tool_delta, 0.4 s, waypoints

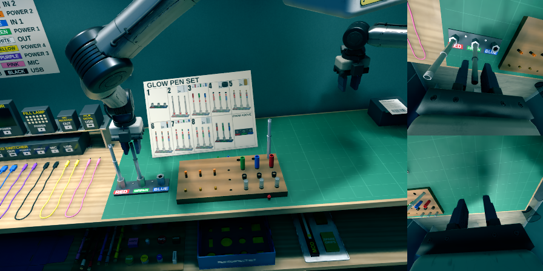R 448 521 1004, 0 100 0, 100 0 9, 32. L -291 599 842, -1 100 1, 100 1 0, 27. Base. Camera 770, -5 56 83, 100 9 0

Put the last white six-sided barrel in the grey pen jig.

R500500500 L501504471500500500500 B500500500
